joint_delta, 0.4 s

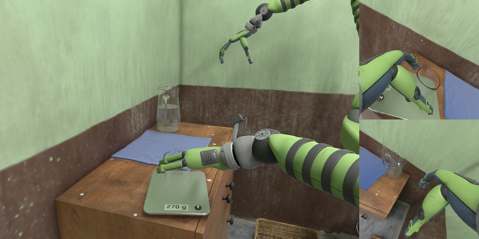R joints -3 7 -14 106 -17 28 -5, 608 -391 335, 0 0 -100, 100 0 0, 118, tips 15 -28 141, 23 111 144, 6 111 144. L joints 81 81 75 123 -161 43 130, 666 310 94, 55 -60 -58, -76 -65 -6, 112, tips 15 23 143, 23 -104 144, 6 -104 144. Torso joints 489. Camera 486 935 421, 29 -91 -29, -95 -30 1

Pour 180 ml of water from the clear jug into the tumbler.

R500501500500500499500500t500500500i501500500m500500500 L583421580552622467453501t500500499i500500500m500501500
